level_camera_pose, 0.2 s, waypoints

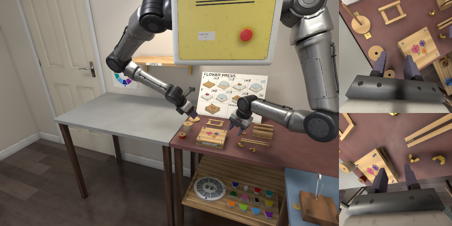R 316 542 915, -16 95 28, 72 30 -63, 42. L 101 497 1030, 55 79 28, 49 -3 -87, 42. Base. Camera 633, -2 43 90, 100 5 0
R579636479484595528572530437042 L525624507555579528549497413042 B500500500

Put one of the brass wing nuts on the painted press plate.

R581637477470595511559528424042 L523623510565572524535499406042
